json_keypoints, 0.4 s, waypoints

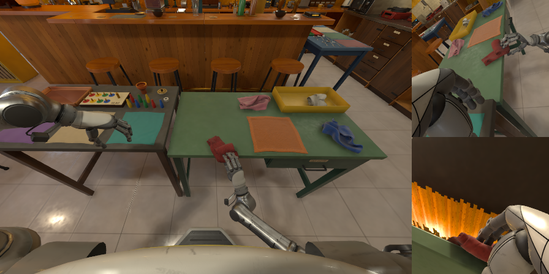R 500 -104 782, 93 35 -9, 9 3 100, 53, tips 13 19 134, 25 84 136, 7 92 135, -11 92 131. L 451 342 1003, 0 1 -100, -50 87 0, 71, tips 12 -8 134, 25 -94 136, 6 -95 135, -12 -95 131. Base. Head 0 50. Camera 130 2 1414, 64 0 -77, 0 -100 0
{"right": {"points": [388.4, -146.2, 793.3, 496.9, -105.0, 745.8, 503.3, -102.6, 818.4], "thumb": [13.3, 18.7, 134.3], "index": [25.1, 83.7, 135.8], "middle": [6.5, 91.9, 135.5], "ring": [-11.2, 92.1, 131.2]}, "left": {"points": [450.8, 341.1, 1122.7, 428.2, 381.0, 1002.9, 473.7, 302.5, 1002.6], "thumb": [11.5, -7.6, 134.1], "index": [25.2, -94.4, 135.5], "middle": [6.4, -94.5, 135.1], "ring": [-11.5, -94.9, 131.2]}, "base": [0.0, 0.0, 0.000], "head": [-0.002, 0.871]}

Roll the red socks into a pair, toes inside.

{"right": {"points": [385.1, -145.1, 798.2, 495.1, -104.9, 757.6, 499.9, -103.4, 819.5], "thumb": [14.9, 25.3, 134.3], "index": [25.2, 74.5, 135.8], "middle": [6.5, 92.9, 135.5], "ring": [-11.1, 91.4, 130.9]}, "left": {"points": [450.9, 341.2, 1122.5, 428.3, 381.1, 1002.7, 473.8, 302.5, 1002.4], "thumb": [11.3, -7.7, 134.1], "index": [25.0, -94.5, 135.1], "middle": [6.4, -94.5, 135.5], "ring": [-11.5, -95.1, 131.2]}, "base": [0.2, 0.0, 0.000]}
